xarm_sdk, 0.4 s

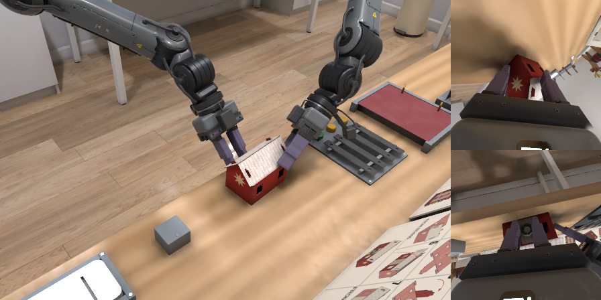R 269 15 831, 60 11 -79, -7 99 9, 27. L 348 76 851, 3 -73 -69, 57 -55 61, 65. Base. Camera 712 -428 1411, -55 51 -66, 65 76 4
right.set_servo_cartesian([268.8, 15.1, 831.2, 173.7, 37.3, -179.6])
right.set_gripper_position(247)
left.set_servo_cartesian([347.6, 76.5, 850.6, 138.4, 23.5, 26.4])
left.set_gripper_position(587)
base.move(0.0, 0.0, 0.0)

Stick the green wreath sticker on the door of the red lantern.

right.set_servo_cartesian([269.6, 15.4, 830.5, 173.6, 37.6, -179.7])
right.set_gripper_position(383)
left.set_servo_cartesian([344.7, 76.3, 847.8, 139.3, 23.5, 26.2])
left.set_gripper_position(579)
